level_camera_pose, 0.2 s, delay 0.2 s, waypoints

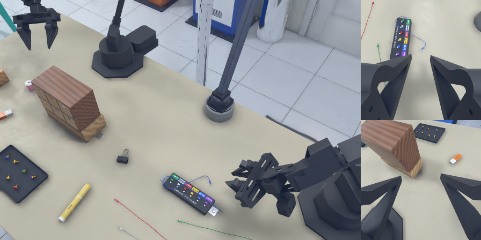R -477 692 868, 6 69 -72, -99 13 4, 66. L 133 779 413, -53 76 38, 59 0 81, 31. Camera 880, -1 78 62, 100 1 0
R381673467506569428401513504066 L533695353447576538559500581031

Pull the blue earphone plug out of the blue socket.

done
